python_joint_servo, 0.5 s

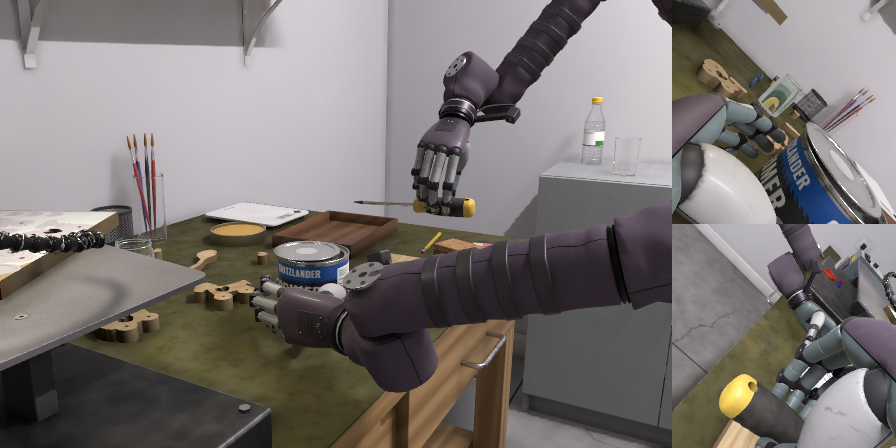R joints -46 45 -26 110 -108 -42 49, 504 186 153, 6 13 -99, -12 99 12, 26, tips 14 21 139, 21 61 140, 4 62 140, -12 60 136, -27 59 121. L joints -88 -77 -106 83 13 33 -29, 602 452 76, 46 -88 -11, -89 -46 -1, 114, tips 15 25 137, 21 -110 141, 4 -110 141, -13 -110 137, -28 -111 118. Torso joints 475. Camera 140 1182 391, 49 -84 -25, -86 -50 0
right.servo_j([-0.808, 0.786, -0.450, 1.913, -1.885, -0.728, 0.864])
right.gripper.move(0.026)
right.move_thumb(0.014, 0.021, 0.139)
right.move_index(0.021, 0.061, 0.140)
right.move_middle(0.004, 0.062, 0.140)
right.move_ring(-0.012, 0.060, 0.136)
right.move_little(-0.027, 0.059, 0.121)
left.servo_j([-1.543, -1.339, -1.854, 1.455, 0.230, 0.580, -0.504])
left.gripper.move(0.114)
left.move_thumb(0.015, 0.025, 0.137)
left.move_index(0.021, -0.110, 0.141)
left.move_middle(0.004, -0.110, 0.141)
left.move_ring(-0.013, -0.110, 0.137)
left.move_little(-0.028, -0.111, 0.118)
torso.move(0.475)

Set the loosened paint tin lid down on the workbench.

right.servo_j([-0.714, 0.842, -0.479, 1.828, -1.667, -0.553, 0.951])
right.gripper.move(0.011)
right.move_thumb(0.016, 0.058, 0.127)
right.move_index(0.019, 0.041, 0.132)
right.move_middle(0.005, 0.052, 0.136)
right.move_ring(-0.011, 0.053, 0.133)
left.servo_j([-1.611, -1.224, -1.840, 1.335, 0.087, 0.794, -0.529])
left.move_index(0.021, -0.111, 0.141)
left.move_middle(0.004, -0.109, 0.141)
left.move_ring(-0.013, -0.110, 0.136)
left.move_little(-0.028, -0.112, 0.118)
